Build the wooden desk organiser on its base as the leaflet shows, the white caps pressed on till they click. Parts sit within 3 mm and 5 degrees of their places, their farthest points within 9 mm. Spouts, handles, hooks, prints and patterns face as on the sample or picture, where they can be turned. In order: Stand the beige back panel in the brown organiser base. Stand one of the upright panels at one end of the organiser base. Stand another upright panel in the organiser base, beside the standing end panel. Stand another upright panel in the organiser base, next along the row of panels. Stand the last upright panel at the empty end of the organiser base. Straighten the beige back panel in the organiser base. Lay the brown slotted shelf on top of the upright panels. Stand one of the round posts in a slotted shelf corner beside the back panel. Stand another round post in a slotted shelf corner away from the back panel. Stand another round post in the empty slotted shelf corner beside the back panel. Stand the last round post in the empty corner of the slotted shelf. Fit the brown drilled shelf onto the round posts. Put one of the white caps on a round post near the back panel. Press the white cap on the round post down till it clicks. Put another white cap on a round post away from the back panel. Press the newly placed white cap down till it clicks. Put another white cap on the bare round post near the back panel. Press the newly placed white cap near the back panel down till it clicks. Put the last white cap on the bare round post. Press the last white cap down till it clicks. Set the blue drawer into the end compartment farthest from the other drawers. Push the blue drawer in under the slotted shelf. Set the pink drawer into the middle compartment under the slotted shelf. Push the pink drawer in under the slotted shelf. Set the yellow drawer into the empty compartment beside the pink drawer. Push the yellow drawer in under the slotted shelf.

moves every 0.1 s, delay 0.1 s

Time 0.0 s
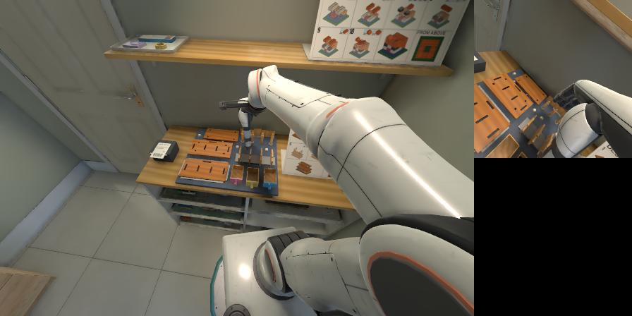C550 R507608383500600500489500599136t521485675i530648677m506649678r482650673l460647646e535528251

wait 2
Ri501500500m501500500r500485502l500497502
Ri503500500m502500500r501441491l502469509
Ri503500500m503500500r502417458l509424494
Rr503432425l510415454
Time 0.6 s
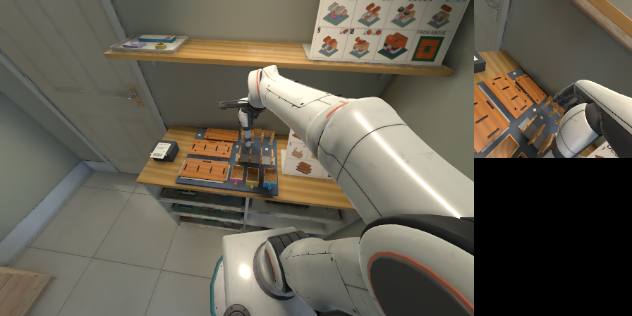C550 R507608383500600500489500599136t521485675i532648677m507649678r483605669l462625654e535528251

Rr502470436l506448436
Rl501487452
Rr501500492l500500482
Rr501500497l501500497
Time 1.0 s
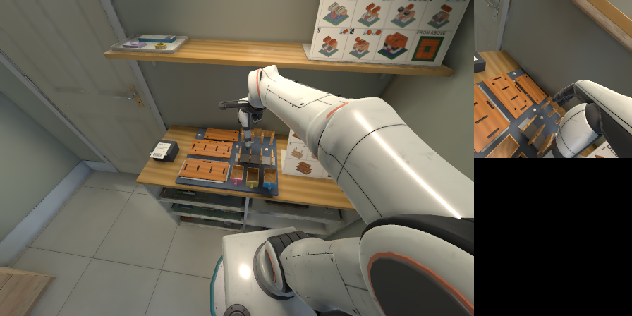C550 R507608383500600500489500599136t521484675i533648677m509649678r485557596l469554590e535528251

Rl501500497 B495500495
Rl501500497 B482499482
R501499498l501500497 B466498467
Rl501501498 B457498458
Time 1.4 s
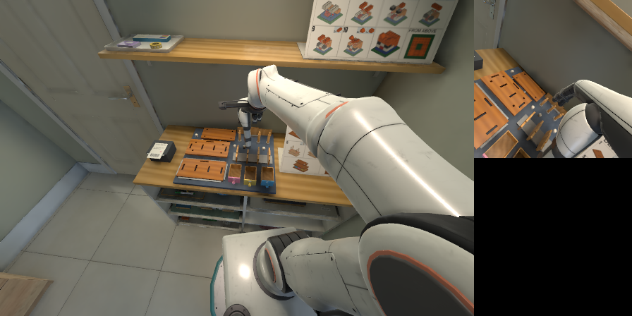C550 R507609383500600500489500599136t521484675i533648677m509649678r486557594l470554587e535528252

Rl500501499 B459498460
Rl500501499 B469499470
B485500485
hold
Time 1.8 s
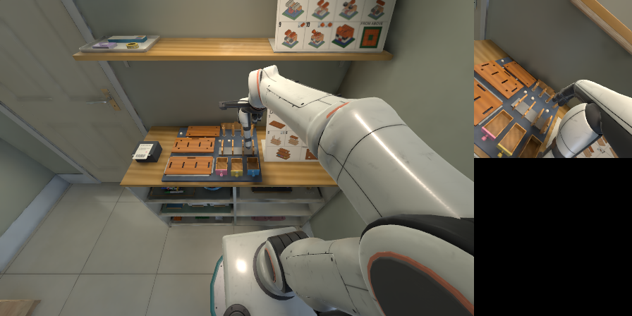C550 R507608383499600501489499599136t521484675i533648677m509649678r486557594l470555585e535528252

hold
hold
hold
hold
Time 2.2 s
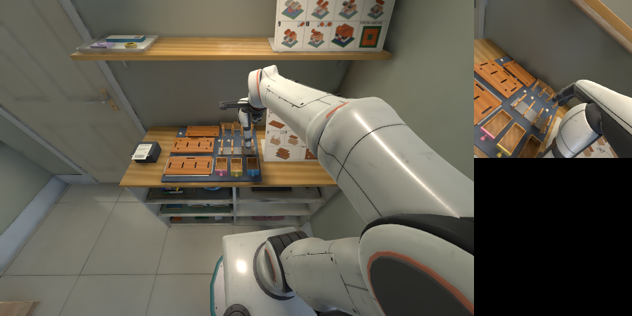C550 R507608383500600500489500599136t521484675i533648677m509649678r486557594l470555585e535528251

hold
hold
R501501500
R501507500e500507500
R500515500e500516500
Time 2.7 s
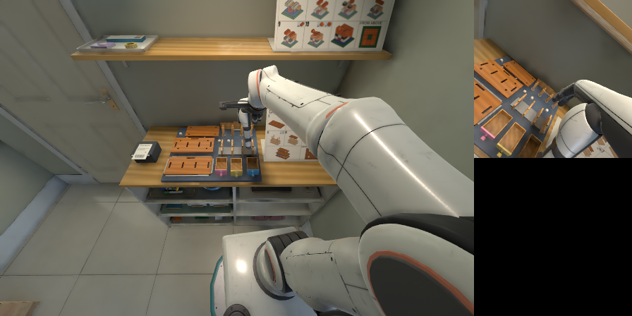C550 R507609383500600500489500599136t521484675i533648677m509649678r486557594l470555585e535527251

R500522499e500521500
R500525499e500521500
R501523500e500520500
R501521500e500520500
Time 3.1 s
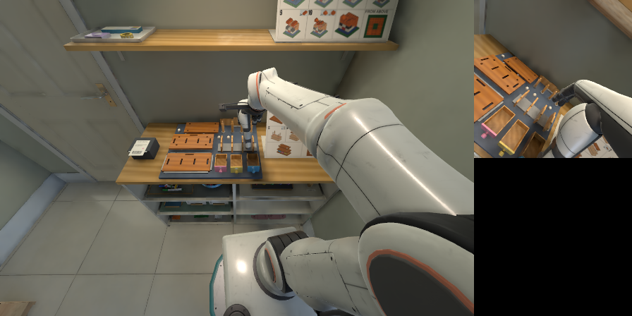C550 R507610383500600500489500599136t521484675i533648677m509649678r486557594l470555585e535526251

R501518500e500520500
R500518499e500520500
R500517499e500520499
R501511500e500518499
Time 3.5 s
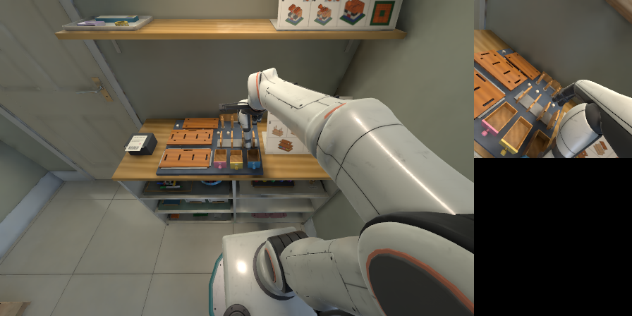C550 R507610383500600500489500599136t521484675i533648677m509649678r486557594l470555585e535526251

hold
hold
hold
hold
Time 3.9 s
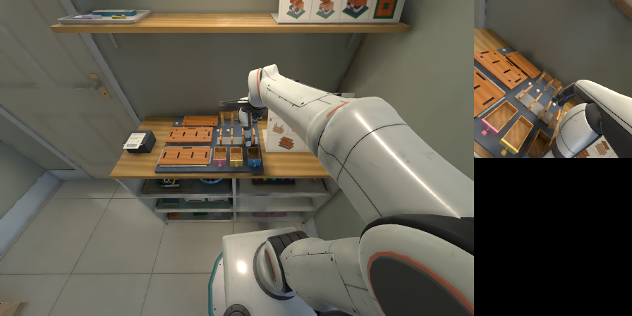C550 R507608383500600500489500599136t521484675i533648677m509649678r486557594l470555585e535528251

hold
R500494502t500504501i501493501m500496500
R499488506t500510501i501487501m500490500
R498490516501501500500t500511501i500486500m500488500
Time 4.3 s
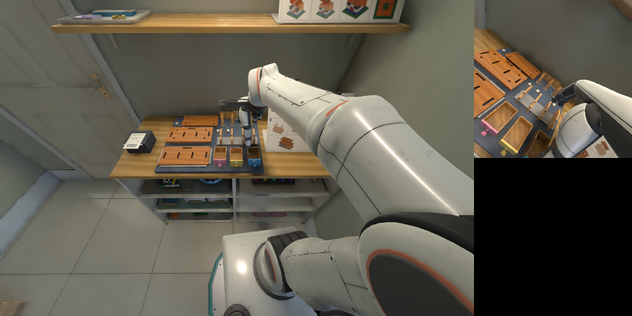C550 R507607384500600500489500599136t521487676i534643678m509647678r486557594l470555585e535528251

R498496526t500513500i500489500m500488500
R497503531501501500500t500512500i500488500m500488500
R497506533502501500500t500512500i500487500m500488500
R497508533503501501500t500513500i500488500m500488500
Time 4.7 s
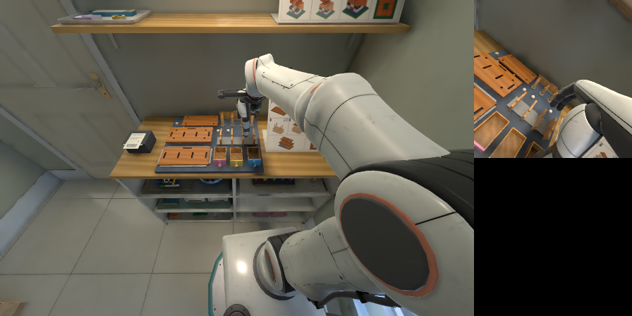C550 R506606396500600501491499600103t522504677i534626678m509630678r486557594l470555585e533526260

R497510533503502501500t500512500i500488500m500488500
R497510532503502500500t500511500i500488500m500488500
R496510532503501500500t500510500i500488500m500488500
R497510532503501500500t500510500i500488500m500488500
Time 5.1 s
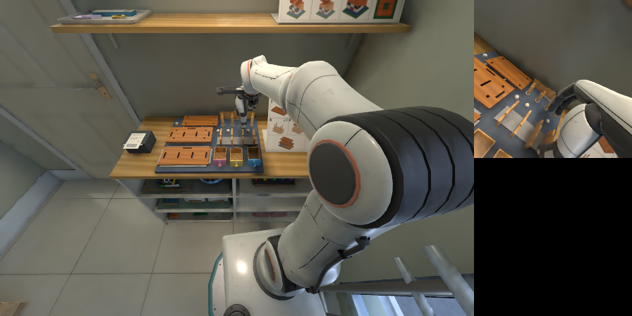C550 R504610410500600504493496600072t522518677i534609678m509614678r486557594l470555585e531527274

R497510532503502500500t500509500i500488500m500488500
R497510532503502500500t500509500i500488500m500488500
R497509532503501501500t500510500i500488500m500488500
R497509532503501501500t500510500i500494500m500488500
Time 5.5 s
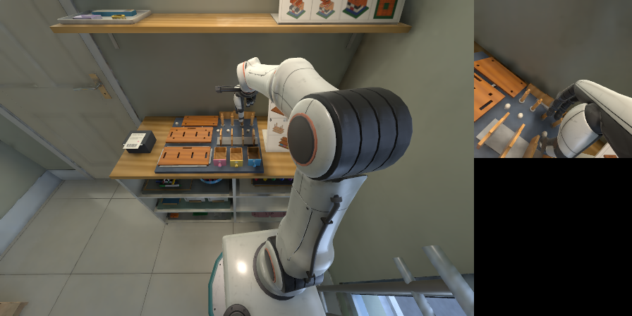C550 R503615425500600506495494600045t522530677i534594678m509598678r486557594l470555585e528529287

R497509532504501500500t500511500i500495500m500495500
R496510532504502500500t500511500m500495500
R496510532t500505499i499495499m500496499r500500499l500500499
R497509532503501500500t499500500i500499500m500498500r499500500
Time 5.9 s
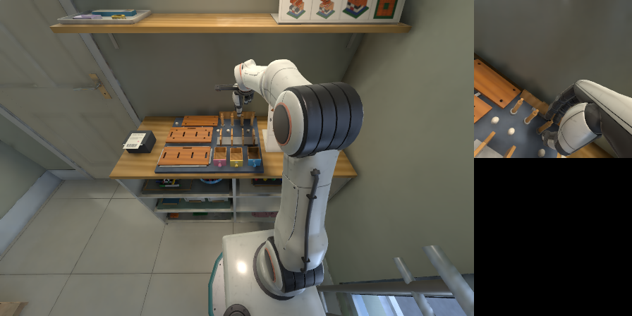C550 R501619440500600509497491600023t522544677i534587678m509589678r486557594l470555585e526533300

R498509532503501500500t500502500i500499500m500499500
R497509532503502500500t501511497i500496498m500496498r500501497l500501498
R497509532503502500500t500501500i500501500m500499500r500501500l501500500
R497509528503501500500t499499501r500500501
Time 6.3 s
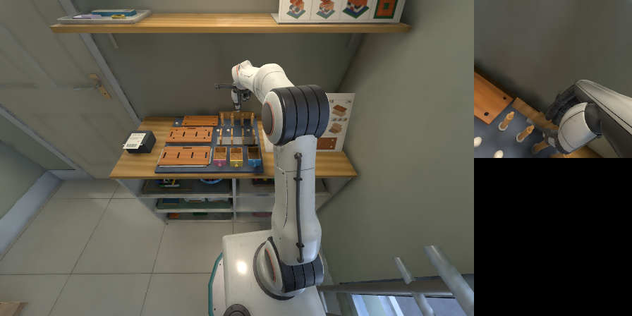C550 R500624454500599511499489599013t522550675i533583677m509585677r486557592l469556583e524540313

R498510523503501500500m500502501
R499511515l500500501
R499510507
R500506501
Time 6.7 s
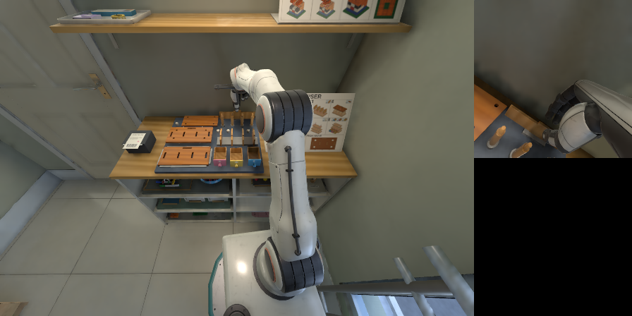C550 R499629463500599512500488599020t521546677i533587678m509587678r486557594l470555585e522547322

hold
hold
hold
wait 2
R501498499
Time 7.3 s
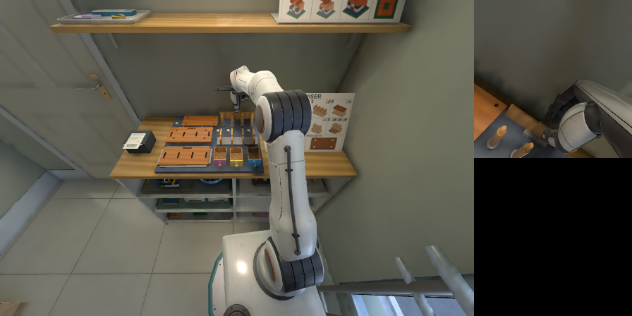C550 R499630463500599513500487599020t521546677i533587678m509587678r486557594l470555585e522547322

R502498499
R502498499
hold
hold
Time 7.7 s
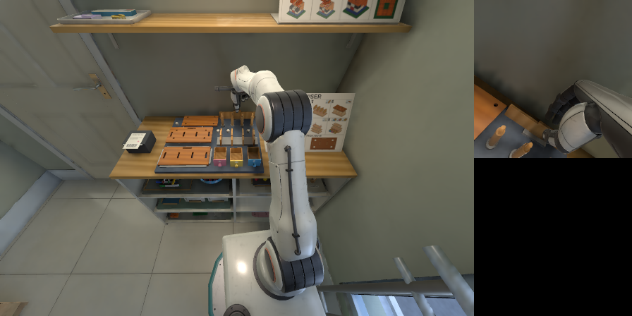C550 R499630463500599513500487599020t521546677i533587678m509587678r486557594l470555585e522547322

R501503502
R501507505
R501513504
R501515501
R501515499
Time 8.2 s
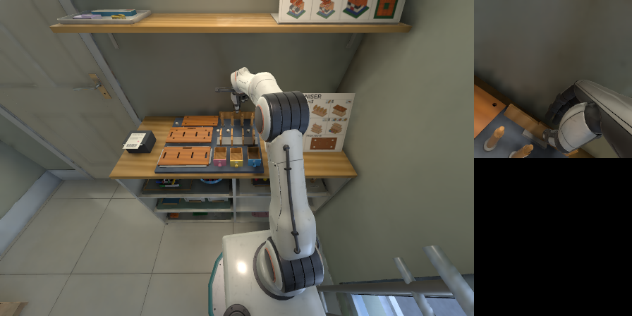C550 R499633465500599513500487599020t521546677i533587678m509587678r486557594l470555585e522549324

R501511499t500504500i500497500m500498500
R500506499t500506500i500495500m500495500
Rt500506500i500495500
Rt500506500i500495500m500495500
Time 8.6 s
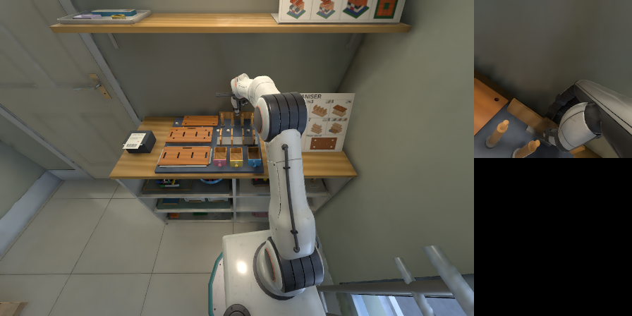C550 R499638465500599513500487599014t521549677i534584678m509585678r486557594l470555585e521550325

R501499499t500505500i500495500m500495500
Rt500505500i500495500m500495500
Rt500502500i500499500m501500500
Rt501512496i499495498m500496498r500500498l500500498
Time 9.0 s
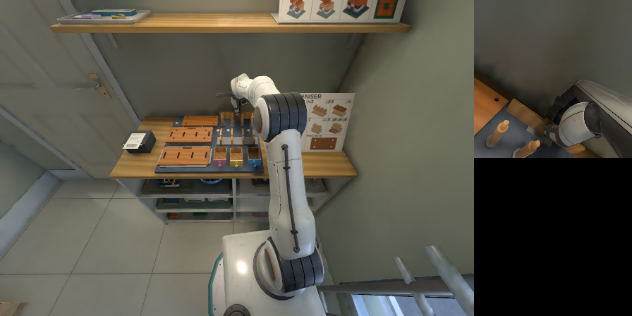C550 R499638465500599514500486599004t521554678i534579679m509579678r486557594l470555585e521550325

Rt502523491i498490496m499491495r500500496l501500496
Rt503530487i497485494m499486493r500500496l501501496
R500497499m499486493r500500496l501501496
R500491499t503529488i496484494m499485493r500500496l501501496
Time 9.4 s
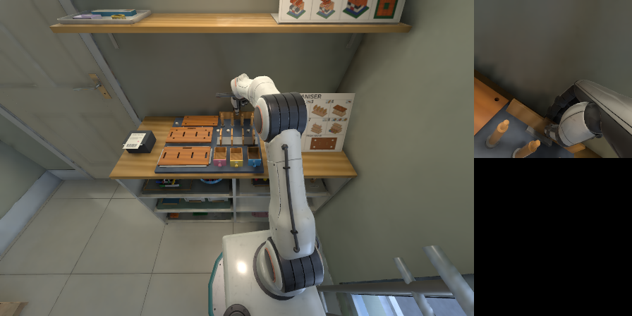C550 R499639465500599513500487599001t521557676i534579678m509579678r486557590l470556581e521550325

R500482499r500501496
R499469498r500501496l500501497
R496458495t504529488i497485494r500501496l500501497
R490456489
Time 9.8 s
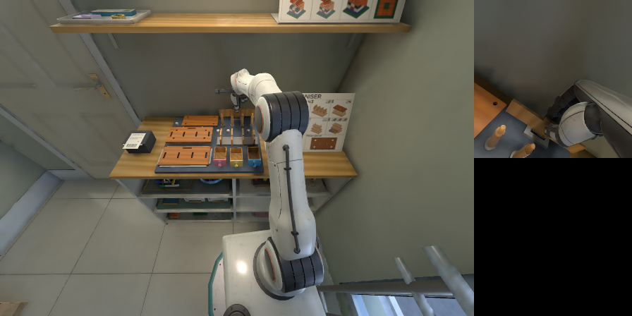C550 R499631465500599514500486599001t521556676i533578678m509579678r486557585l470557577e522549323

R484461483500500500500r500501497l500501497
R477469476
R471476470r499502498l500501498
R466484464
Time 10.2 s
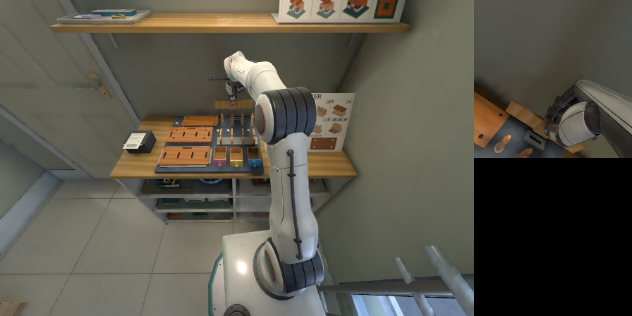C550 R492615458500599514500486599001t521556676i534578678m509579678r486558581l469558574e520543316

R462492460
R460500458r500502498
R460505459
R460509459
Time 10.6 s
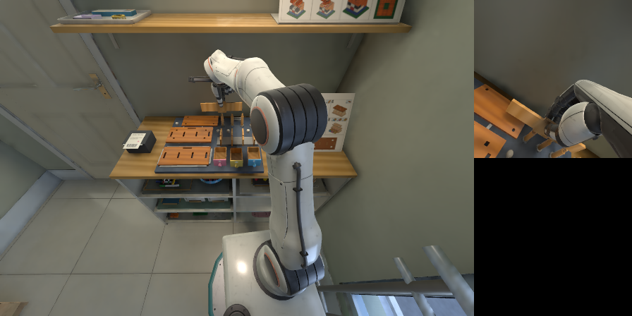C550 R475610442500599515500485599001t521556676i534578678m509579678r486560580l469559573e517536304

R460511459
R460512459
R461512460
R461513460
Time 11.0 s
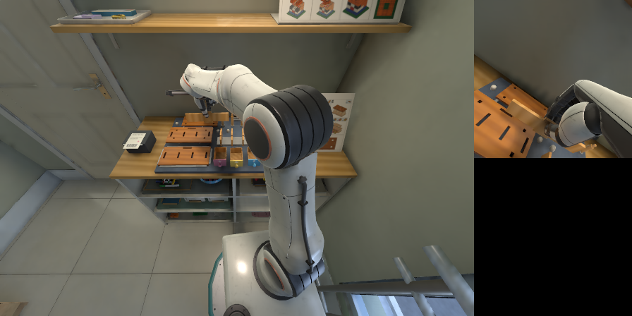C550 R457615424500599515500485599001t521556676i534578678m509579678r486561579l469559572e514533296

R462513460
R465514463
R468517466
R476520474
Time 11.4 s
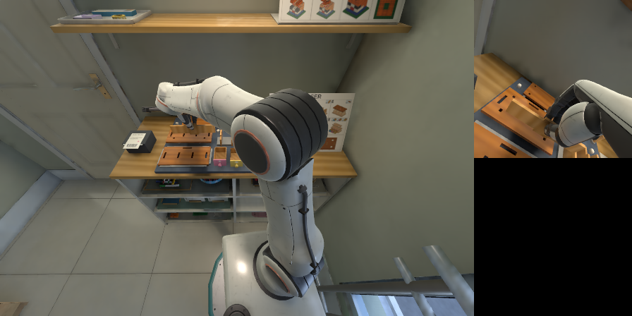C550 R440621408500599515500485599001t521556676i534578678m509579678r486561579l469559572e510533291

R484520482
R491519489
R496516494
R500509498
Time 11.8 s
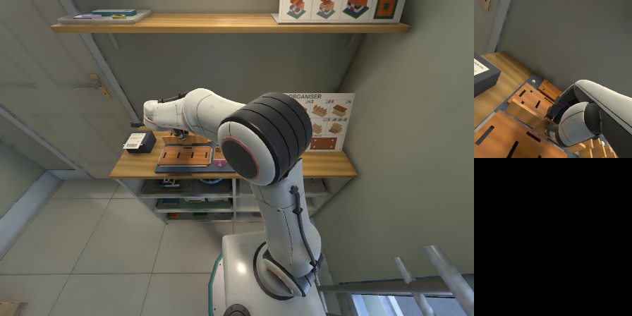C550 R432630399500599514500486599001t521556676i534578678m509579678r486561579l469559572e506534291

hold
hold
R501502501500501501500
R501506502499502501500
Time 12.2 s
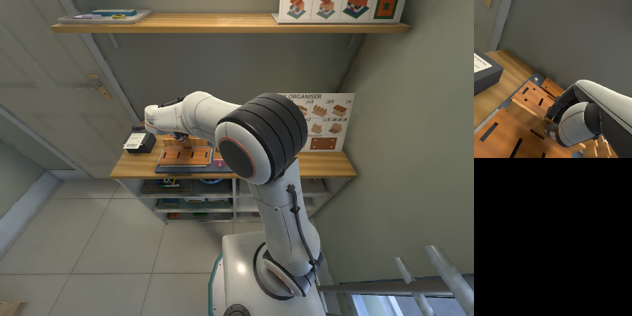C550 R431633399500599514500486599001t521556676i534578678m509579678r486561579l469559572e506534291

R501508501
R501508500
R501509499
R502511499
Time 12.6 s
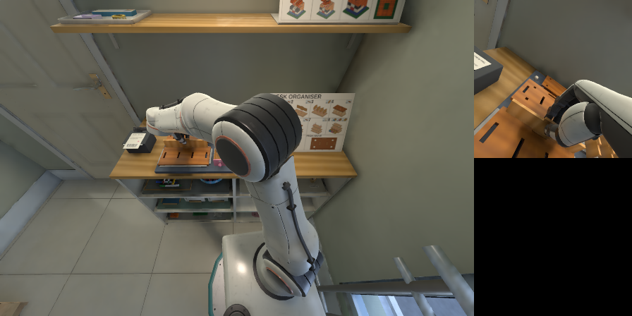C550 R431636400500599513502487599001t521556676i534578678m509579678r486561579l469559572e504535293

R502515499
R502516499
R502513499
hold
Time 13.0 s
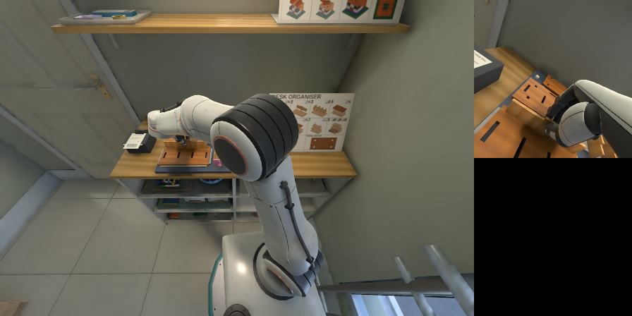C550 R431639400499599513502487599001t521557676i534578678m509579678r486561579l469559572e503536294

hold
R502509499
R502506499
R502503499
R502501500t502522492i498489496m499490495
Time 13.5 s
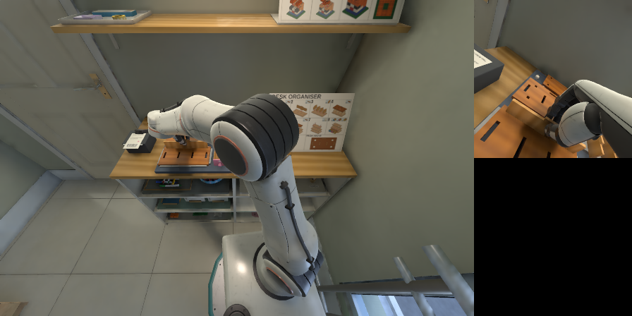C550 R431638400499599513502487599001t521557676i534578678m509579678r486561579l469559572e504536294

R502500500t501508498i499496499m500496499
Rt500499500i500501500m500501500
Ri500501500m500501500
Rt500499499i500502499m500502499
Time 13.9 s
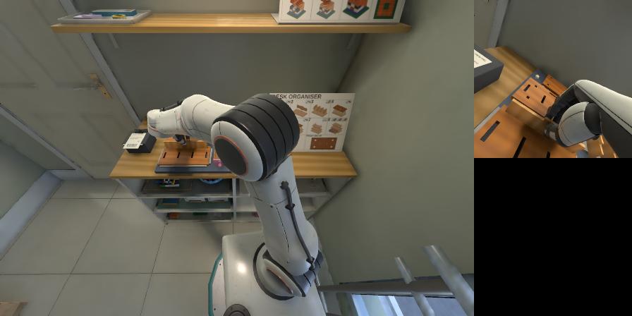C550 R431638400500599513502487599003t521555677i534579679m510580678r486561579l469559572e504536293

Rt500499500i500502500m500502500
Rt500494500i500505500m500505500r500499502l500499502
Rt500494500
Ri500502500m499501500r500497508l501497507
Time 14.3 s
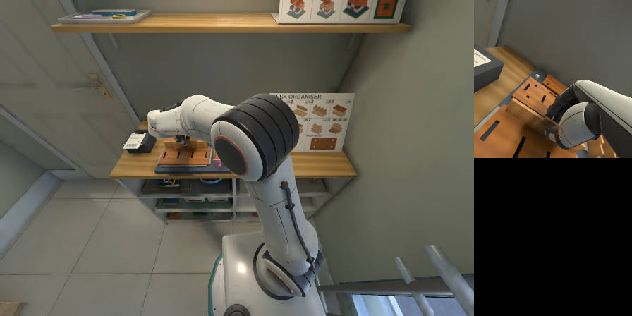C550 R431639400500599513502487599009t521552677i534583678m510583678r486561580l469559573e504536293

Rr500498506l501499505
R500497499t500497500i500502500m500502500r500496506l501499503
R501491499t500498500r500498505l501498504
R501483499m500502500l501498504
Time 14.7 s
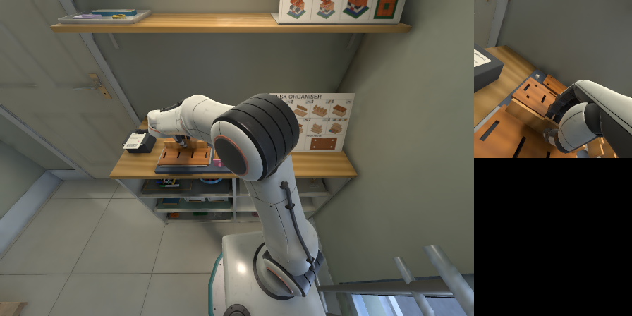C550 R431638400500599513502487599016t521547676i534585678m509585678r486557587l469557579e504536293

R502477500500499500500r500500503
R505477501500496500500r500501502l501500502
R514483503499488500500r500501502l500501502
R521490506498481500500
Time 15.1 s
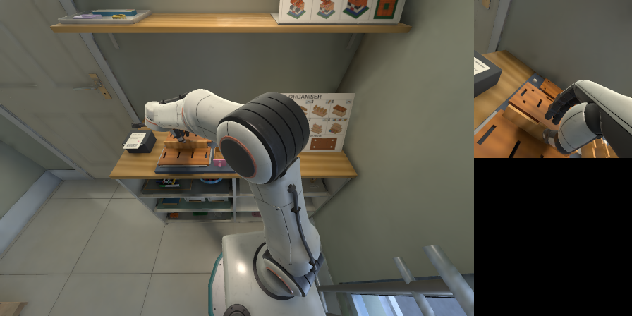C550 R432630400499599513499487599019t521546676i534587678m509587678r486556592l470555583e507534291

R522495507499480500500
R519497505499483501500
R517498504499485501500
R516498505499486500500
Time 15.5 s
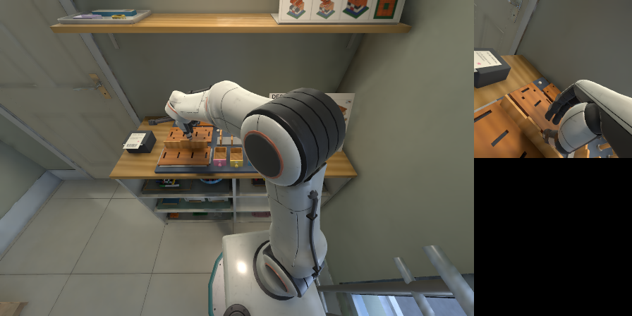C550 R440628402497599510472489595019t521546676i534587678m509587678r486557593l469555584e515531289

R516498505499486500500
R515499504499487500500
R515499504500488500500
R514499504500488500500
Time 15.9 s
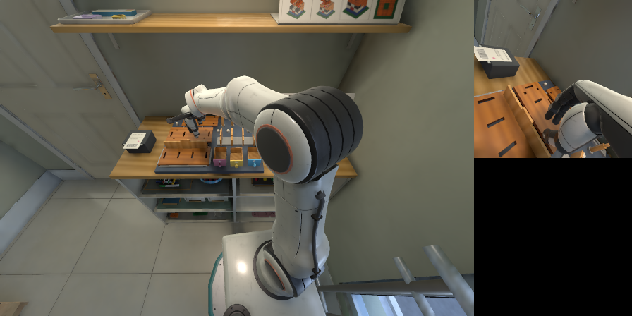C550 R446627404495600508453491587019t521546676i534587678m509587678r486557593l469555584e519530289

R514498504499487501500
R515498504499485500500
R517498505499484500500
R517499506499484500500
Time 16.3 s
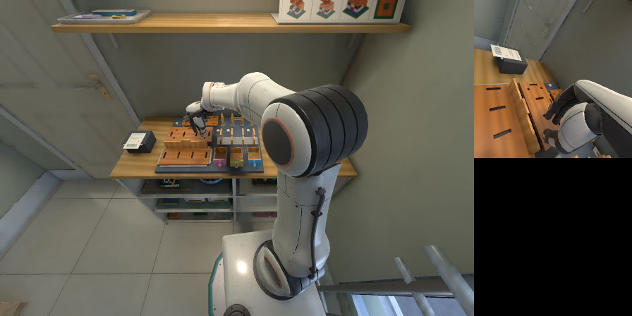C550 R452627406494600507436491576019t521546676i534587678m509587678r486557593l469555584e521531291

R519499506499482500500
R523498507499477500500
R528497509499473499500
R530498510499471499500
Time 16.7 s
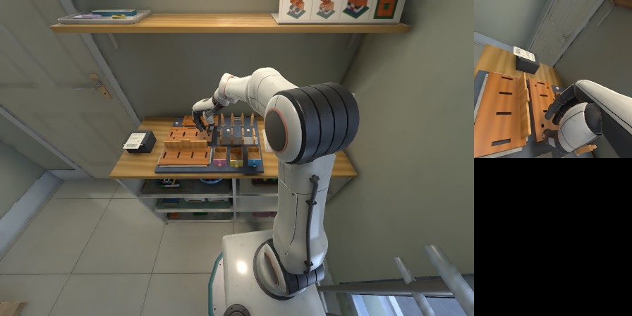C550 R460626409493600504416492554019t521546676i534587678m509587678r486557593l469555584e523533298

R531499510499470499500
R530500509499472499500
R525502507498477498500
R516507504498485498500
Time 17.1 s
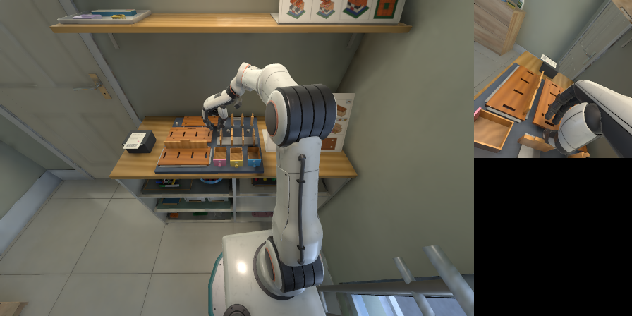C550 R472626413493600502401493514019t521546676i534587678m509587678r486557593l469555584e525540313

R507510501
R503507499499498499500
R501502499
hold
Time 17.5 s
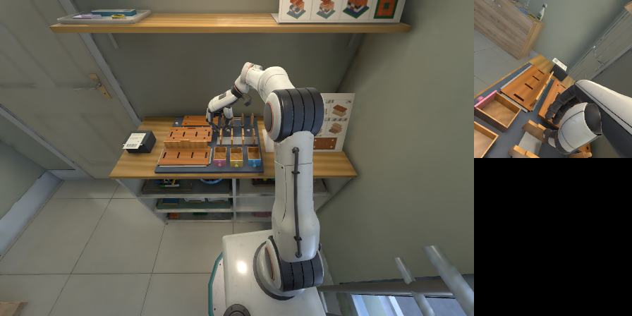C550 R477629415494600500400494500019t521546676i534587678m509587678r486557593l469555584e526545319

hold
R501505498500501500500
R501512497
R501516498
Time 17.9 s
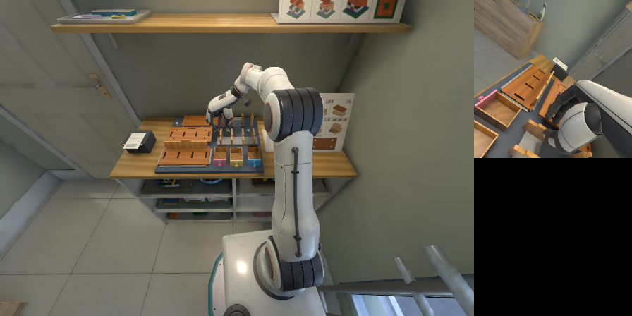C550 R477630414495600500400495500019t521546676i534587678m509587678r486557593l469555584e525545320

R501517498
R501516499
R501513499t500502500i500496500m500497500
R500507499t500504500i500494500m500495500
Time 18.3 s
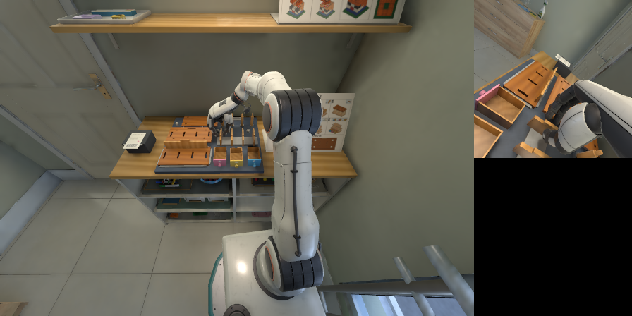C550 R477638414495600500400495500019t521546676i534587678m509587678r486557593l469555584e525546321

Rt500504500i500494500m500495500
Rt500504500i500493499m500495500
Rt500504500i500493499m500495500
Rt500504500i499494500m500495500
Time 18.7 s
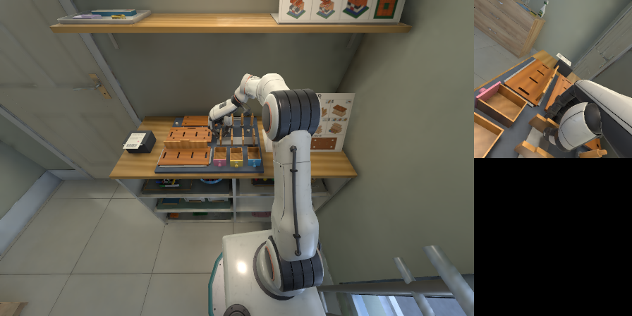C550 R477640414495600500400495500009t521550676i534580678m509581678r486557593l469555584e525546321

Rt500499500i499500500m500495500
Rt500505499i499497499m500498499
Rt502517494i498492496m499494496r500501497l501500498
Rt503528490i497487495m499490494r500500496l501501496
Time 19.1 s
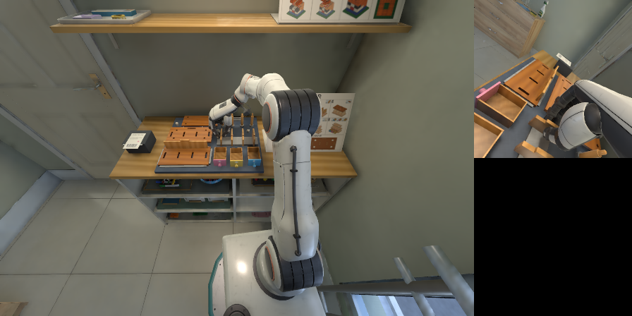C550 R477639414495600500400495500005t521550677i534577678m509577678r486557593l469555584e525546321

R501498499t503530488i497486494m499487493r500500496
R501490499i497485494r500500496l501501496
R499480499t503528489r500500496l501501497
R490469495r500501496l501501497
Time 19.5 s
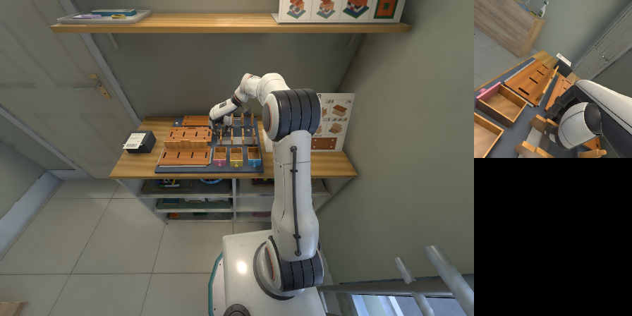C550 R477638414495600500400495500002t521553676i534576678m509577677r486557589l470557580e525546321

R478463490r499501496l500501497
R465464484
R455469480r499501496l500501497
R450474478
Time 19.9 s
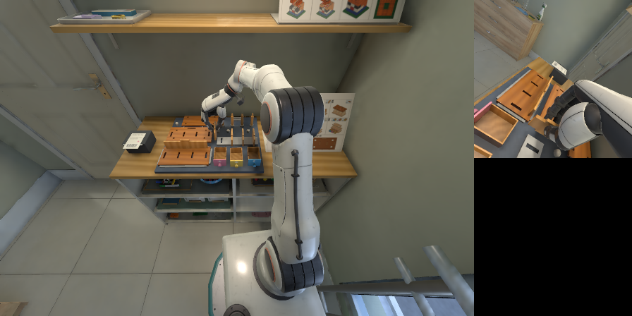C550 R467624410495600500400495501002t521553676i534576678m509577678r486558584l470558576e523542316

R448476477r500501497l500501497
R448478477
R447480477r500502498
R446483476
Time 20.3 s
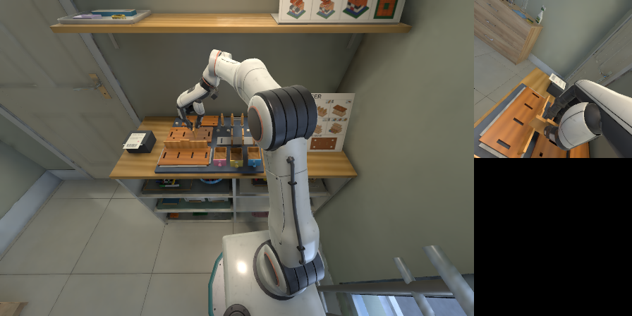C550 R445614401496600500400496500002t521553676i534576678m509577678r486559580l469559573e516540310

R446487476
R449496477
R453506479
R464515483
